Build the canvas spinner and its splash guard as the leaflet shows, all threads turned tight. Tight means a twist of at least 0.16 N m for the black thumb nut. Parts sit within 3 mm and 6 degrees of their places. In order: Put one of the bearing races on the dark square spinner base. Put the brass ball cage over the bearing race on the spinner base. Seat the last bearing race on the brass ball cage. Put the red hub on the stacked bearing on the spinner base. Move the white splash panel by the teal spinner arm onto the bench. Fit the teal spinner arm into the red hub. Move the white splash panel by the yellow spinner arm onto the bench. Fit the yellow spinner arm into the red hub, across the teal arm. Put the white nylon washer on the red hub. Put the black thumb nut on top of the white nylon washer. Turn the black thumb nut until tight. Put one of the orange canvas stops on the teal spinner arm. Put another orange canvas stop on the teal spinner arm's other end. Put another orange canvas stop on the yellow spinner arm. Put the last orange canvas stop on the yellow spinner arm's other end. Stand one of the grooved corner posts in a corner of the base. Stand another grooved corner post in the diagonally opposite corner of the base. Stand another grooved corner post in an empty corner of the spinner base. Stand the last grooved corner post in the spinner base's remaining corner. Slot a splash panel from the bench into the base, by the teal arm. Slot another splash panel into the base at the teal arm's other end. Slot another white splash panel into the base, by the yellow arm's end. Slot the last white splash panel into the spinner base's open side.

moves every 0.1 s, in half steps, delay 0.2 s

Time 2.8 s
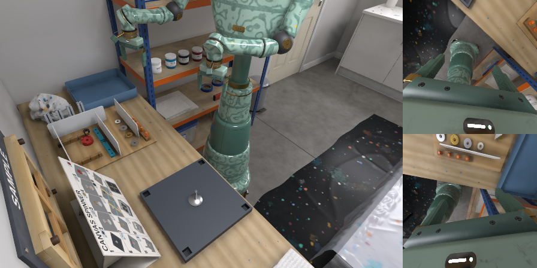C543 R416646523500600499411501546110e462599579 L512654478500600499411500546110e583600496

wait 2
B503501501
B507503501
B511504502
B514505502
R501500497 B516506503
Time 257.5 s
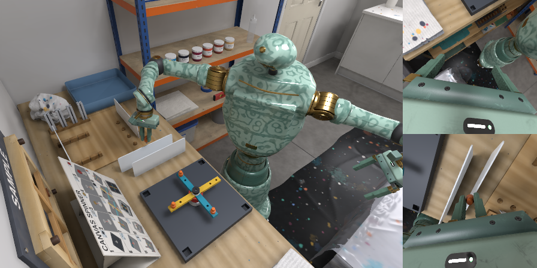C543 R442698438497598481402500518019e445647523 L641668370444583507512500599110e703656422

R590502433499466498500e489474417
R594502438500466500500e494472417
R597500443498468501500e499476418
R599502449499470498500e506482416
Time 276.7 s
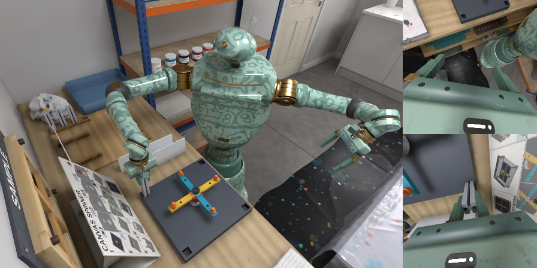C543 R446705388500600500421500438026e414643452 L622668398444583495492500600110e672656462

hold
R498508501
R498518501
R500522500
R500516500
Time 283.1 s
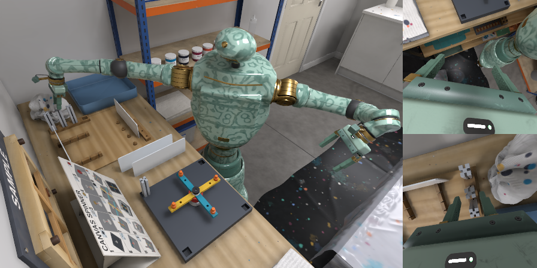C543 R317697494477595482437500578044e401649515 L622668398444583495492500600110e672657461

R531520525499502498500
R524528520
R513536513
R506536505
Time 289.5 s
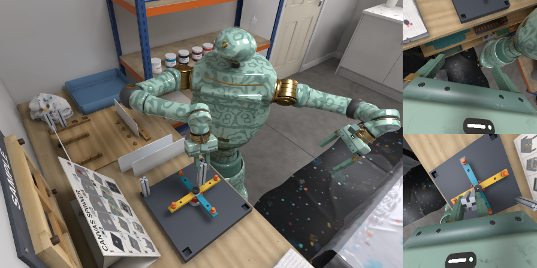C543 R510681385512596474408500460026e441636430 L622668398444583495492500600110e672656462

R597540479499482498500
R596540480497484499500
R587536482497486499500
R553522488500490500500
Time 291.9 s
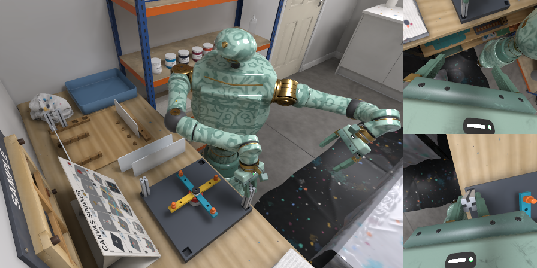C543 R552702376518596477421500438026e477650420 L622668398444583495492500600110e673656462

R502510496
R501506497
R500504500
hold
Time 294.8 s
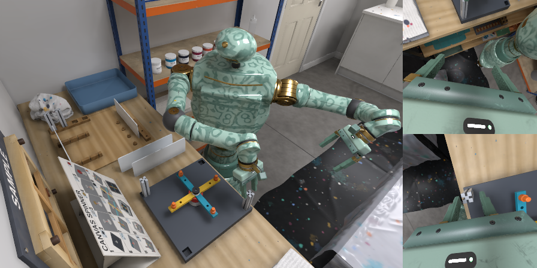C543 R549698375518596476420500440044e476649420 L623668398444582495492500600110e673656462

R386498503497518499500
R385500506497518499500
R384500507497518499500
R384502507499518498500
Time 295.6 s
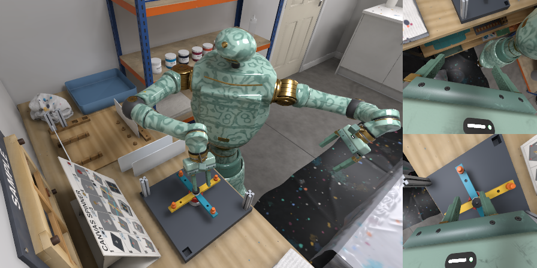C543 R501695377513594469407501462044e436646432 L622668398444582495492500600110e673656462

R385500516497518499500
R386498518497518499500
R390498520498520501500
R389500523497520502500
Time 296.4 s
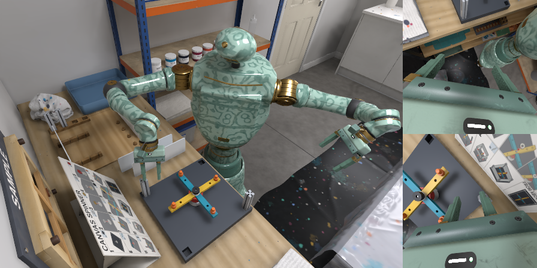C543 R453695386505592461401500489044e408648463 L622668398444583495492500600110e672656462

R392500537497518502500
R395498541498518501500
R395498545498520501500
R395498548496520501500
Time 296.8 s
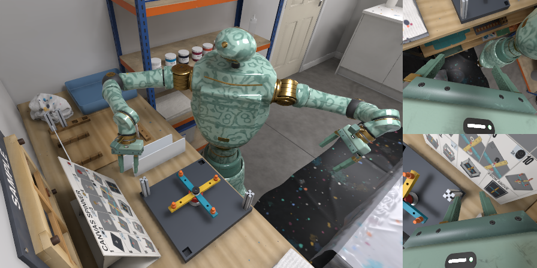C543 R429695393499591458400500503044e401649480 L622668398444583495492500600110e672656462

R397498551496520501500
R399498555497520502500
R401500558497520502500
R403500560497520502500
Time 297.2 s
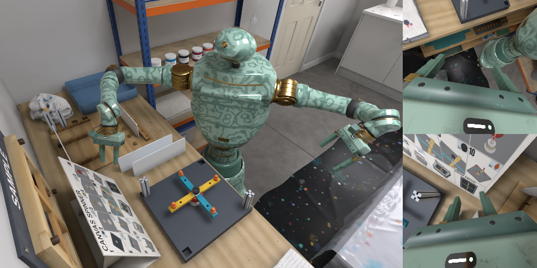C543 R407695404493590456402500517044e399648497 L622668398444583495492500600110e673656462

R403498564497518502500
R405498567497518502500
R409498569496520501500e512496560
R412498573497520499500e514502556
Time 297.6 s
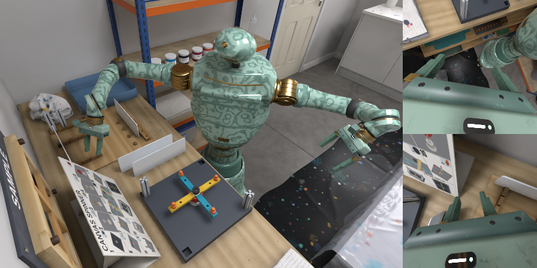C543 R386695417485588455405500531044e400647512 L622668398444583495492500600110e672656462

R413498574497518502500
R414500576498518504500
R415498578497520502500
R416498579497520502500
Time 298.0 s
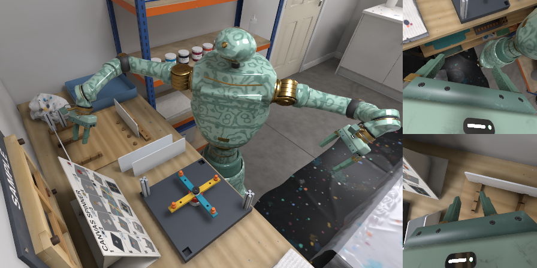C543 R367695433478587455410500544044e403647524 L622668398444583495492500600110e672656462

R417498581497518502500e512504528
R418498583498518501500e513506525
R421498583499518503500e509508520
R422498585498518504500
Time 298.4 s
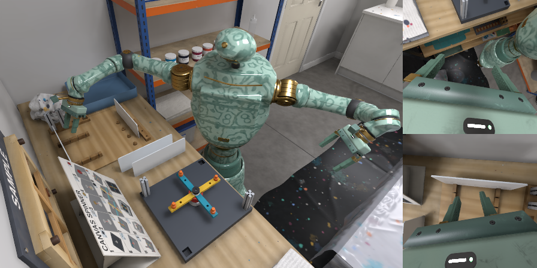C543 R349694450471586457417501556044e406646532 L622668398444583495492500600110e672656461

R422498588498518504500
R423498586498518504500
R426498583498518504500
R434498577497516502500
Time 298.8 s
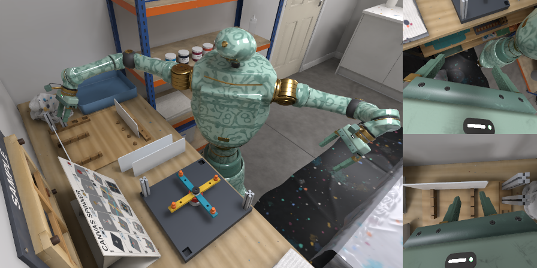C543 R332694469464584460425500566044e408647536 L622668398444583495492500600110e672656462

R459498550498510501500
hold
R499498498501502502500
hold
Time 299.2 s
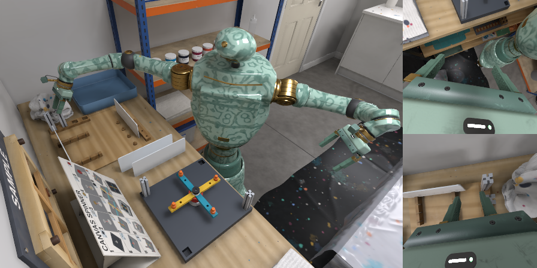C543 R321694482460583462432501573044e408648535 L622668398444583495492500600110e673656462

R500500500
R496500505
R481500525500504500500
R465498544498508501500e495510489
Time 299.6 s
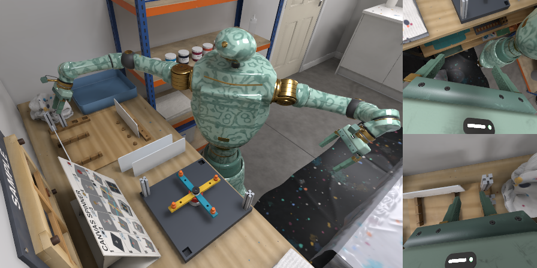C543 R321694482459583462432500573044e408648535 L622668398444583495492500600110e673656462

R463498545498510501500e493510486
R472500534
R485500517501504502500
hold
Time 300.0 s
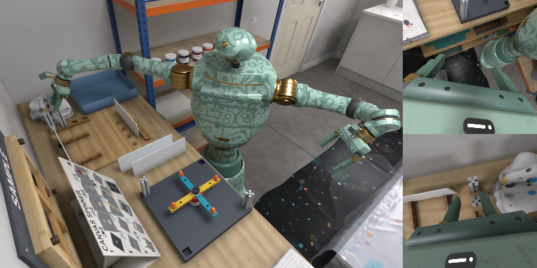C543 R314694490457583464436500577044e407649533 L622668398444583495492500600110e672656462

hold
hold
R498512501
R498524501
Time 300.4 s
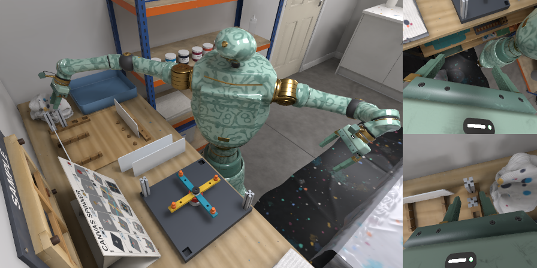C543 R313694491456583465437500577044e406649532 L622668398444583495492500600110e673656462

R500536500498502501500
R501544502
R501546502
R500540500
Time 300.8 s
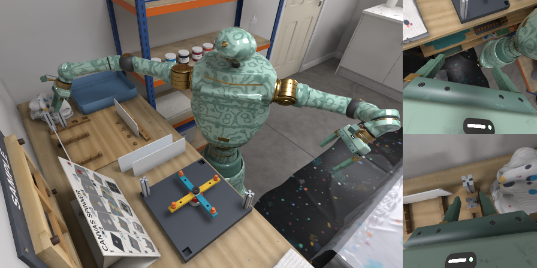C543 R313700491455582465438500578044e406650532 L622668398444583495492500600110e673656462

R500530500
R501520502
R501510502
hold
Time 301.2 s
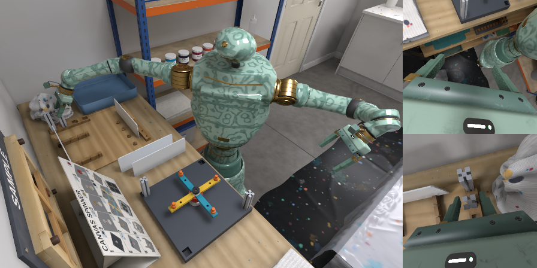C543 R313708491455582465438500578044e406652531 L622668398444583495492500600110e673656462

hold
R500500500499500498474
hold
hold
hold
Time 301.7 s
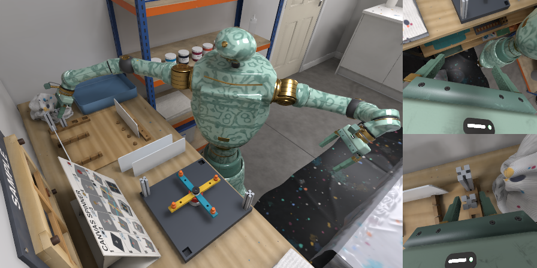C543 R313709491456582464438500578036e406652531 L622668398444583495492500600110e673656462

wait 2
R500488500
R500476500
R500458500
R505446497500498500500
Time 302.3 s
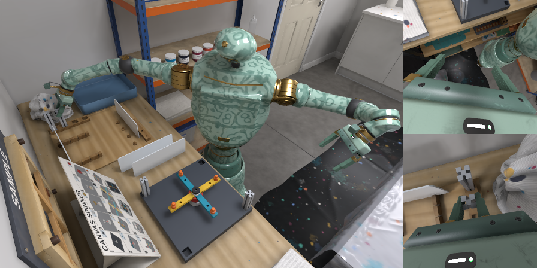C543 R313708491456582464438500578026e406652531 L622668398444583495492500600110e673656462

R524448474500488500500
R545456449500476500500
R562468428500466500500
R573480419500460500500e506508513
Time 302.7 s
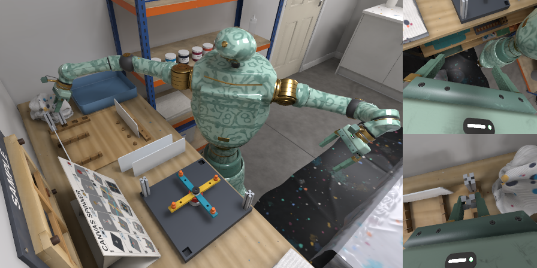C543 R315699489457583463435500576026e407650533 L622668398444583495492500600110e673656462

R578486412500456500500
R579486414500456500500
R582486417499456498500
R583486419499456498500
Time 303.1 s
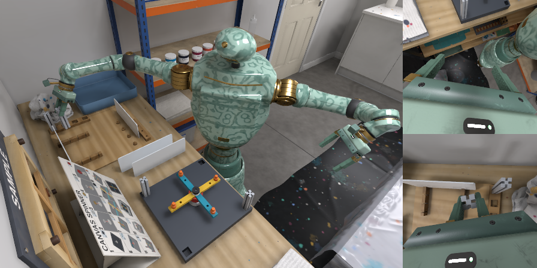C543 R331693470470583452414499552026e408650536 L622668398444583495492500600110e673656462

R584486421499456498500
R585486422499454498500
R586484427499454498500
R586484431500456500500e487504475
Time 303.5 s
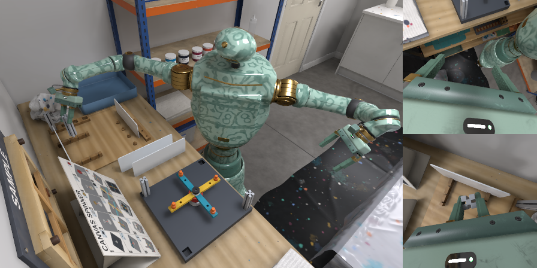C543 R349690453487583445403499523026e407649533 L622668398444583495492500600110e672656462

R588486434500456500500e488506472
R589486439499456498500
R590488443501456497500
R590484448500456500500
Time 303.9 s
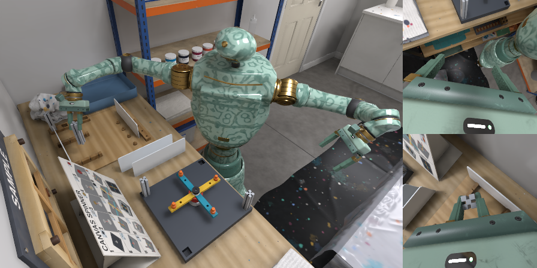C543 R365687440503583444400499494026e405650529 L622668398444583495492500600110e673656462

R589484453500458500500
R592484457499458498500
R593486463499458498500
R594486467500456500500
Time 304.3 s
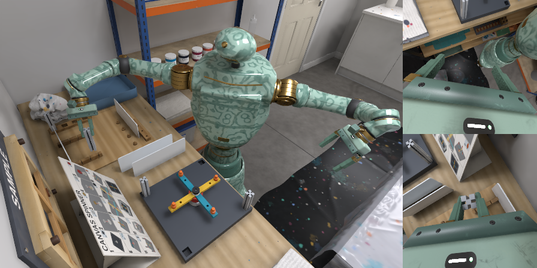C543 R386684427522583449409499459026e402648520 L622668398444583495492500600110e673656462

R594488472502456499500
R597490475502458499500
R598494481499458498500
R597496487499458498500
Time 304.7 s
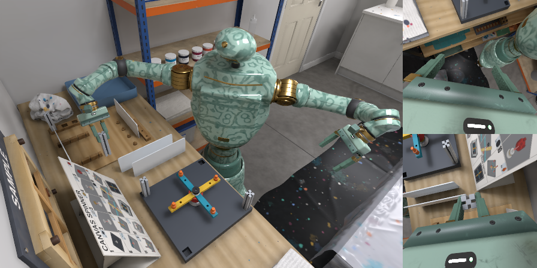C543 R404682421536583457424499435026e400647514 L622668398444583495492500600110e673656462

R598498491500458500500
R599498493500456500500
R601500496500456500500
R602502500499458498500e498492448
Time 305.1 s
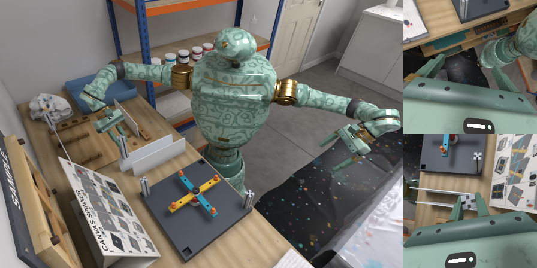C543 R428681417548583472451499413026e399647502 L622668398444583495492500600110e673656462

R602508508499458498500e503490447
R602514510500458500500
R604520514502458499500
R605520515501458497500
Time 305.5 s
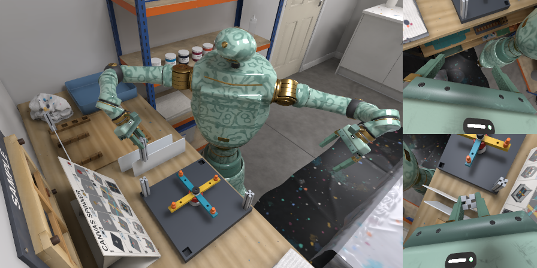C543 R447682417554583487477499403026e399645494 L622668398444583495492500600110e673656462

R605520518499458498500
R605520518500458500500
R604520521500458500500e530500414
R605520522500458500500e537500412
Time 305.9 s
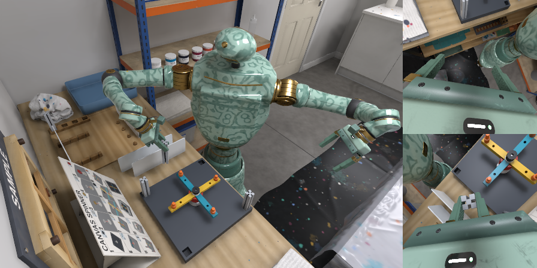C543 R470687420556583505509499400026e401646479 L622668398444583495492500600110e672656462

R602520525499458498500e545506411
R596520524499462498500e550510414
R582516521499466498500
R570512517500472500500
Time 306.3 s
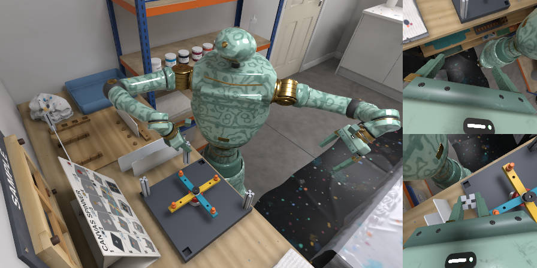C543 R492691424551583522540500408026e410647459 L622668398444583495492500600110e673656462

R552508513500480500500
R536506510500486500500
R518504505
R506500501499498498500
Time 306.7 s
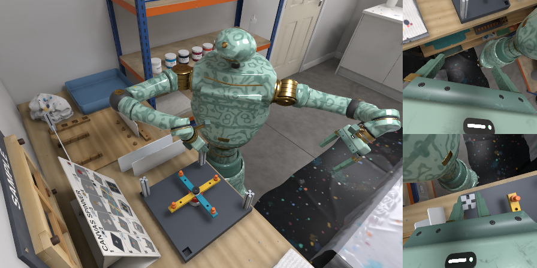C543 R508695428545583533559500419026e420648445 L622668398444583495492500600110e672656462

hold
hold
B499499500
B495495501
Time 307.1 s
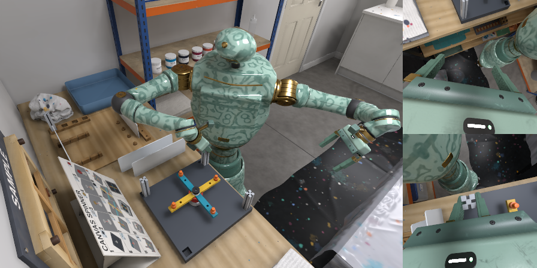C543 R510695429545583534561499421026e422649443 L622668398444583495492500600110e672656462

R499500503 B488488502
B483484502
B485486501
hold
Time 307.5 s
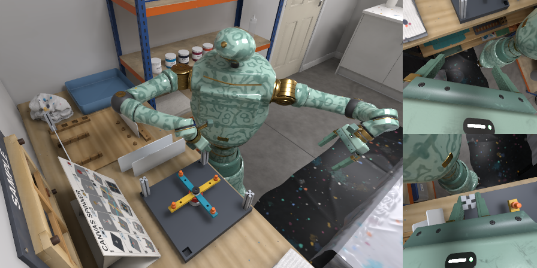C543 R508695432544583534562499421026e419649448 L620668402444582495491500600110e669656467

hold
hold
R500498500
R496496505500500500500
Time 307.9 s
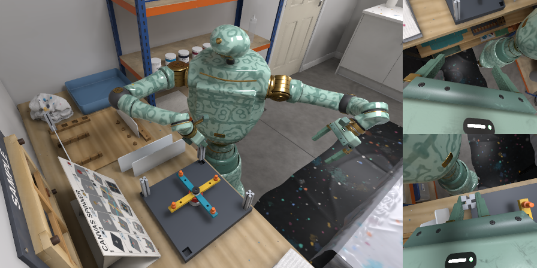C543 R506695436545583534561499421026e417649450 L618668405444583495491500600110e668656469

hold
R502500499
hold
hold
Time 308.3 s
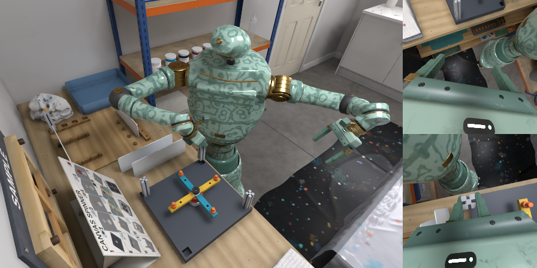C543 R506695436544583534562499421026e417649450 L618668405444583495491500600110e668656469

R499510503
R499518503
R499514503
hold
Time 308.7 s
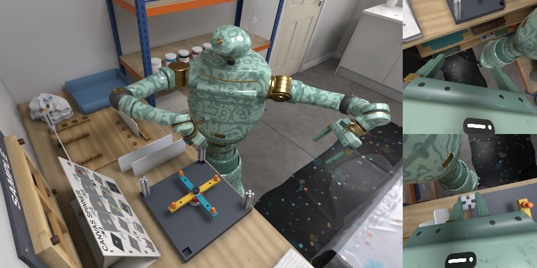C543 R506696436544583534562499421026e418650450 L618668405444583495491500600110e668656469

hold
hold
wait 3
R498506501
R497516502
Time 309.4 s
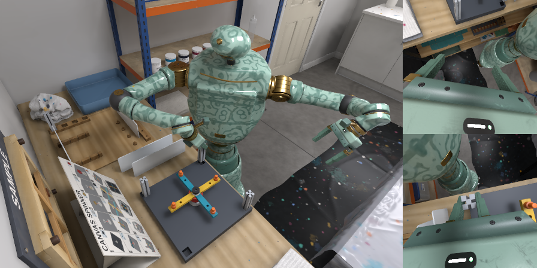C543 R506698436544583534562500421026e417651450 L618668405444583495491500600110e668656469

R498520504
R501520504
R505516504
R508512504
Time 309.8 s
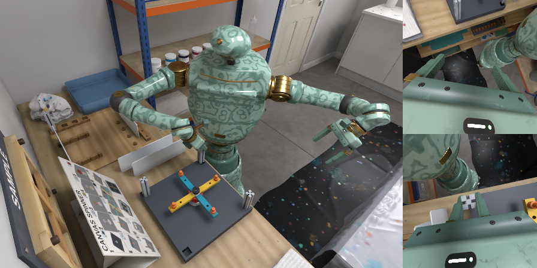C543 R506701436544583534562500421026e417653450 L618668405444583495491500600110e668656469

R505510504
R501508502
R498504501
hold
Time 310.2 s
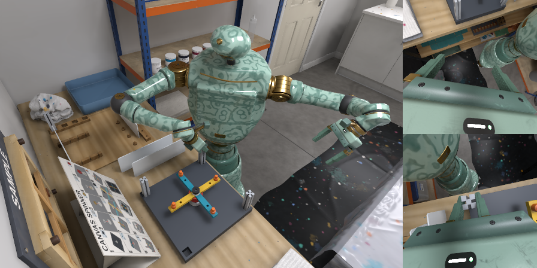C543 R507704437544583534562500421026e418655450 L618668405444583495491500600110e668656469

hold
hold
R501510502
R501518502
R500520500
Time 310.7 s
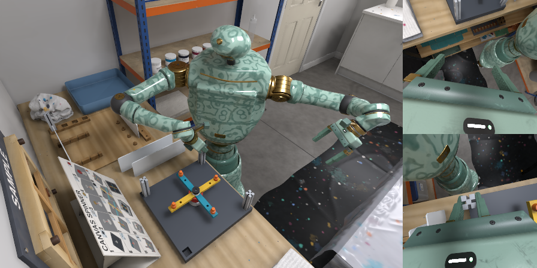C543 R507705437544583534562499421026e418656450 L618668405444583495491500600110e668656469

R500516500
R499510503
hold
hold
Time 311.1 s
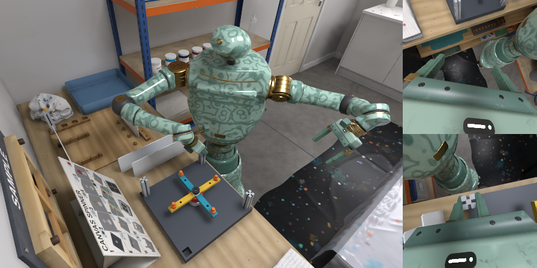C543 R507709437544583534562500421026e418658450 L618668405444583495491500600110e668656469

hold
R500500500503500501518
hold
R501500502500500500500
hold
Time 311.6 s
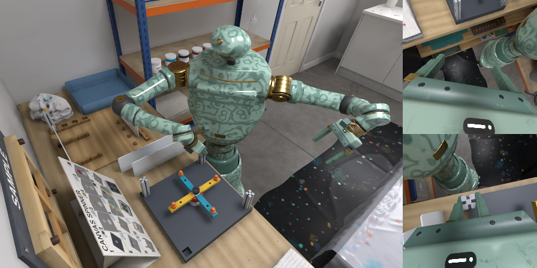C543 R507709437544583535562500421033e418658450 L618668405444583495491500600110e668656469

hold
hold
hold
hold
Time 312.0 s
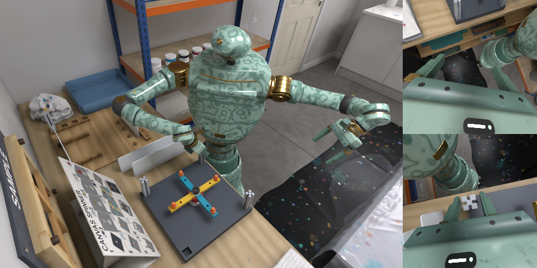C543 R507709437544583535562500421044e418658450 L618668405444583495491500600110e668656469

R498488501
R498476501
R500460500
R494448499500502500500
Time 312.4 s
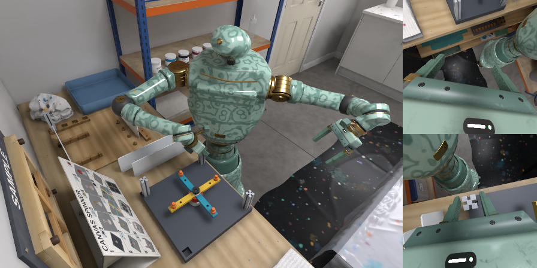C543 R507709437544583535562500421044e418658450 L618668405444583495491500600110e668656469

R474444491500510500500
R450452483500520500500
R423472475500532500500
R405488471500538500500
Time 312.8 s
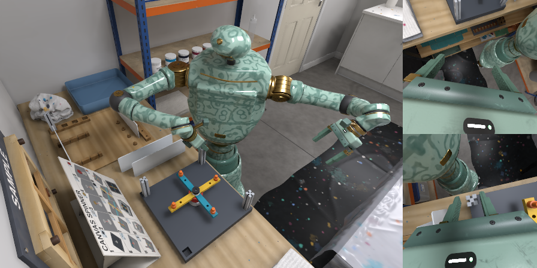C543 R503697435546583532557500418044e413650455 L618668405444583495491500600110e668656469

R396498469500542500500
R395500468501542502500e452492589
R395500468501542502500
R395498470500542500500
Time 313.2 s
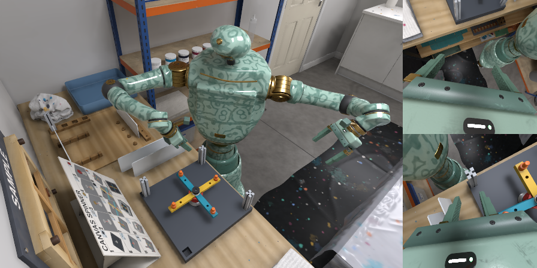C543 R486695430553583519535499406044e404649469 L618668405444583495491500600110e668656469

R394500473500544500500
R395498475501544502500
R395498478501542502500
R397498481501542502500
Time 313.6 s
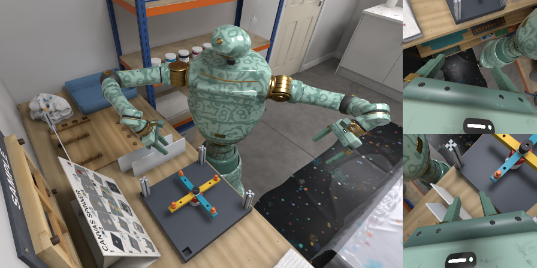C543 R463694424557582502504500400044e397649486 L618668405444583495491500600110e668656469

R398500485500542500500
R397498488498544501500
R397498491498544501500
R397498495501542502500
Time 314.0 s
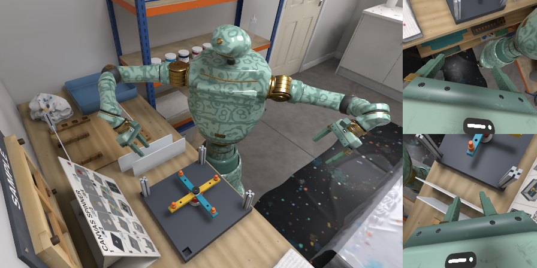C543 R440694420555582485473501404044e395649498 L618668405444583495491500600110e668656469

R398500500501542502500
R399498501500544500500
R399498509498544501500
R400498513499542503500
